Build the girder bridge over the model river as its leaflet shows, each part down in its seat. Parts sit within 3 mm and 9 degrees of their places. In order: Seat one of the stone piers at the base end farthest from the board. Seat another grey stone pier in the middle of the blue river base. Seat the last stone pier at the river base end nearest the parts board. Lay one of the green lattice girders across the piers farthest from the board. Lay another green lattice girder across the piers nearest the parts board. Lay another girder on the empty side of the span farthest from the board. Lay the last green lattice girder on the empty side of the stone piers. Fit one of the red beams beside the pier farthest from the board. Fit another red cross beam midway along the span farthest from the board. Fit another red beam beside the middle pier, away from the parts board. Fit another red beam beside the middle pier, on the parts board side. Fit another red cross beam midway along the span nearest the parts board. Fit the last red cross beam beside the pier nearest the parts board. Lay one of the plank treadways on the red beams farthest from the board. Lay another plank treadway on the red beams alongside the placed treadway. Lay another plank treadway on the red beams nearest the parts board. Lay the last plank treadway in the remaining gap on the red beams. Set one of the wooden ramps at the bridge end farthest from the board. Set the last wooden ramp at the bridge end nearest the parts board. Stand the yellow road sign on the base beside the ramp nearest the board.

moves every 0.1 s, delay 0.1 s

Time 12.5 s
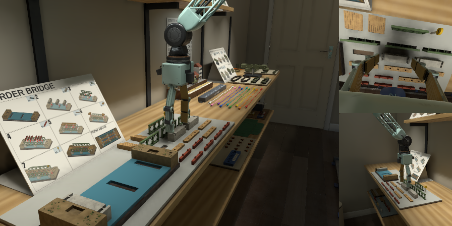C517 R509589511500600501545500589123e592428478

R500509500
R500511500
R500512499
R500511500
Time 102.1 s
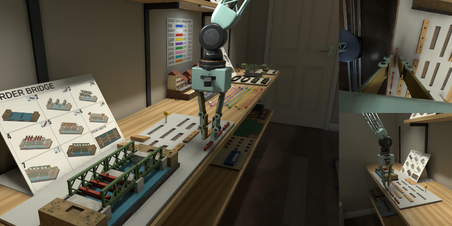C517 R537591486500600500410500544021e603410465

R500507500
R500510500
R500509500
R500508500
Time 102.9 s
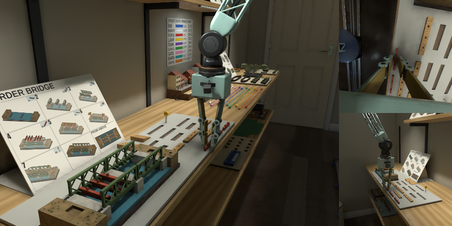C517 R537597486500600500410500544021e600414466

R500500500
hold
hold
hold
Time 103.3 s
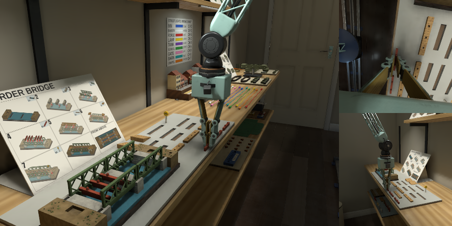C517 R537597486500600500410500544007e600414466

R500499500
R500494500
R499487499
R498474497500501500500
R494463494500503500500
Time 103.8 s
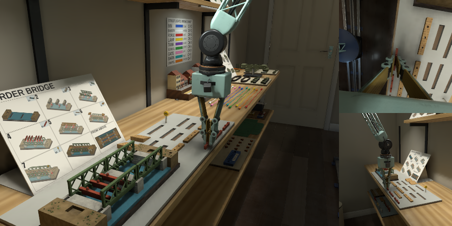C517 R537593485500600500410500544007e603411464

R486455485500507500500
R476456475500510499500
R467463465500514499500
R461471459499517499500
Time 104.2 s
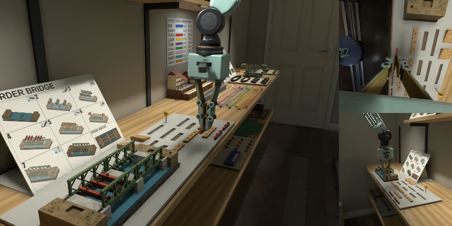C517 R530574478500600501416499555007e608403455

R457481455499518500500
R455488453499519501500
R455493452499520501500
R455496452499520501500
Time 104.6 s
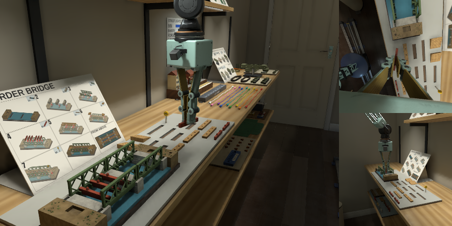C517 R514567461501600501432500573007e603406446

R454499451499519502500
R454501451499519502500
R454503451499520502500
R454506452499520502500
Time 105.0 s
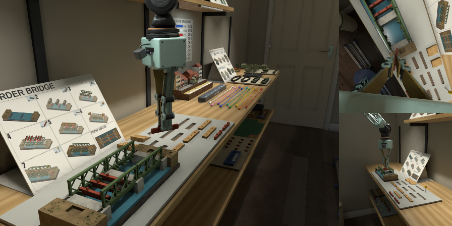C517 R493565438502600501460500592007e590419432

R458508456499518502500
R463510461499516502500
R474515472499512502500
R484520483499509502500
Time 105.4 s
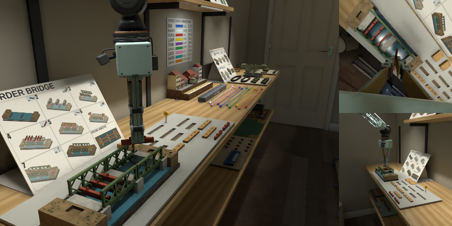C517 R476568420502600501485500599007e580433423

R492524493499511502500
R497525497499516502500
R500521499500523501500
R501513500500529501500
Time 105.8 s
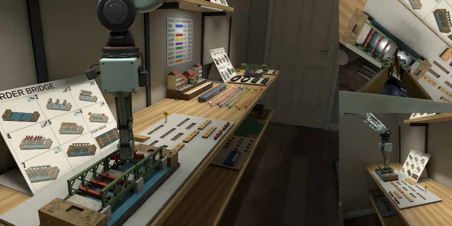C517 R473578417501600500505500600007e577438422

R500508500500526501500
R500504500500519500500
R500502500500513500500
R500501500500508500500
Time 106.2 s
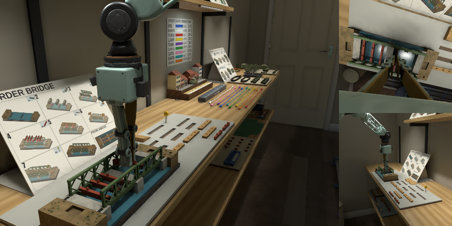C517 R473581417500600500539500592007e576439422

R500500500500504500500
R500500500500502500500
hold
hold
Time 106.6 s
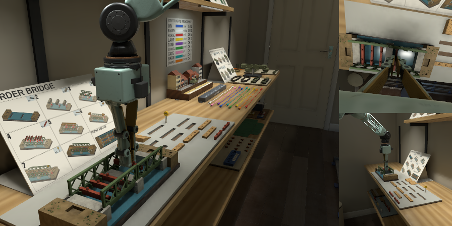C517 R473581417500600500545500589007e576439422

R500501500
R500503500
R500504500
R500505500
R500505500
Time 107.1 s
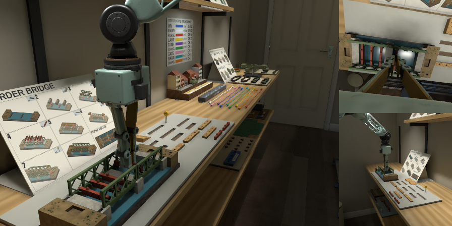C517 R473582417500600500545500589007e576439422

R500505500
R500504500
R500503500
R500502500
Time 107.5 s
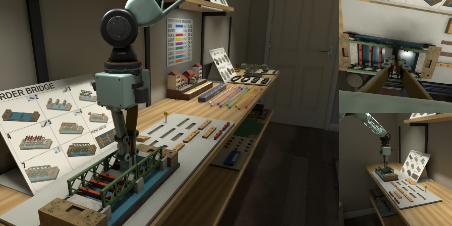C517 R473584417500600500545500589007e575440422

hold
hold
R500500500499500500510
hold
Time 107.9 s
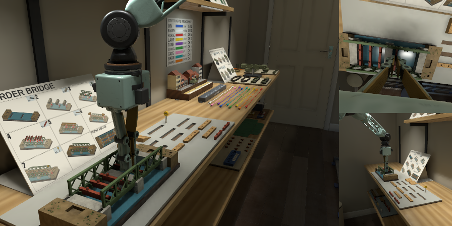C517 R473585417500600500545500589008e575440422

hold
hold
R500500500
R500494500
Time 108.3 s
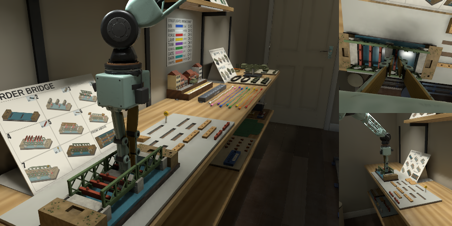C517 R473585417500600499545501589017e575440422

R500487500
R503479503500502500500
R507476509500505500500
R518478522500510500500
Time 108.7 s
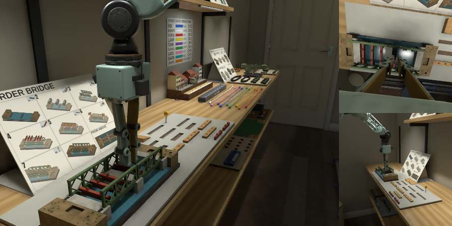C517 R475577418500600499548501588017e578435423

R528483534500516499500
R535489543500520499500
R539493547500523499503
R541495550500524499500
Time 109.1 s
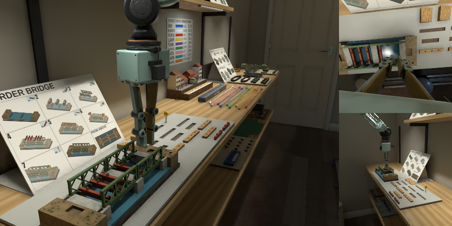C517 R489572435499600499570501571017e588422433

R541496551500524498504
R541499550501523498500
R542500550501523498500
R542500550501524498500
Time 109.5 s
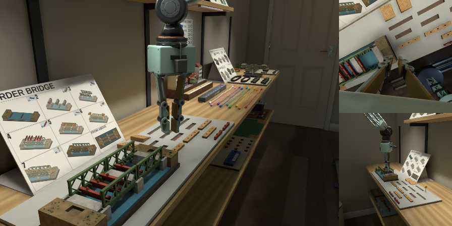C517 R506571457498600499591502542021e598411445

R541500551501524498500
R541500551501524498500
R541500550501524498500
R541503550501524498500
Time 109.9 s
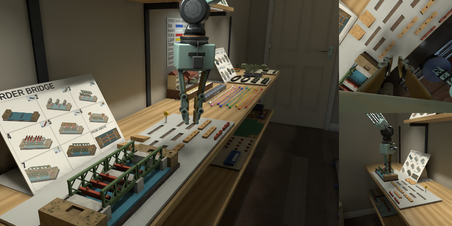C517 R524571479498600499600502507021e607404458

R541504550501523498500
R540509550501523498500
R539515549501523498500
R535523543501520498500
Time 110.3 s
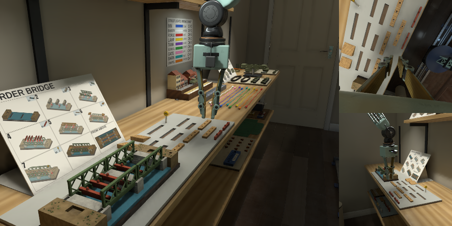C517 R539573498499600499597501477021e613402467

R530529535501516498500
R519531523501511499500
R510528512502506499500
R503520504502502499500
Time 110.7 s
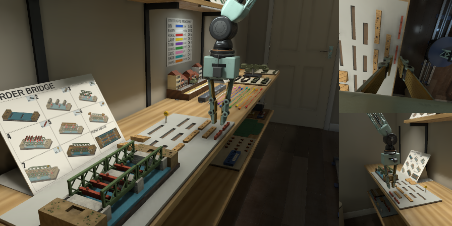C517 R550585511499600498590500456021e614406479

R500513501
R500507501
R500503500501500500500
R500502500
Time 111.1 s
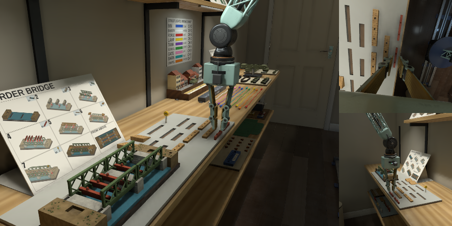C517 R550590512500600500590500456021e611409481

hold
hold
hold
R500503500
R500507500
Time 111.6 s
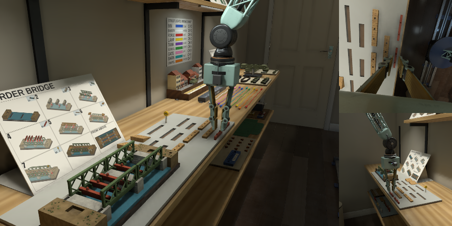C517 R550591512500600500589500455021e611409481

R500509500
R500509500
R500508500
R500508500
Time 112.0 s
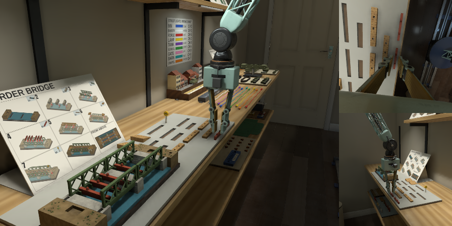C517 R550594512500600500590500455021e609412482

R500506500
R500504500500500500479
hold
hold
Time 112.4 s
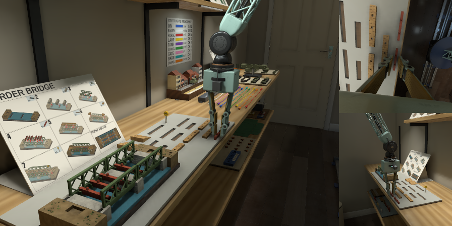C517 R550597512500600500590500455020e608413483

hold
hold
hold
R500499500
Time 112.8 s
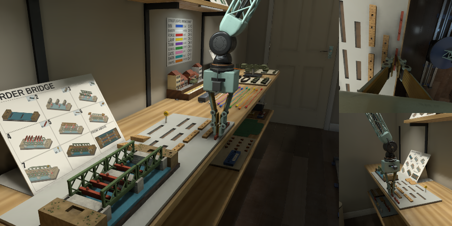C517 R550597512500600500590500455007e608413483

R500495500
R499488499
R498476497500499500500
R495465494500498500500
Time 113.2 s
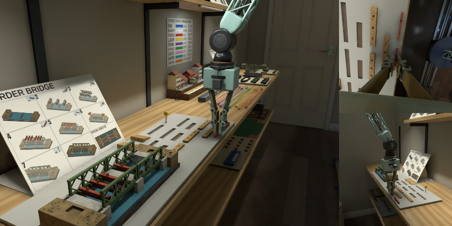C517 R550593511500600500590500456007e609412482

R488458485499495499500
R479458475499492499500
R470464466500489499500
R465470460500487499500
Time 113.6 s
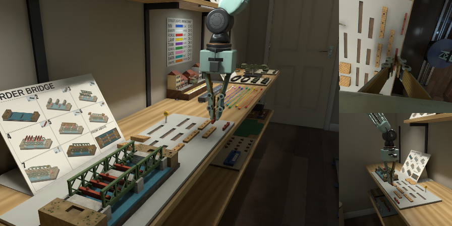C517 R544576504500600500593500464007e615403474

R461479456499485500500
R459485453499484500500
R459491452499484501500
R459495452499485501500
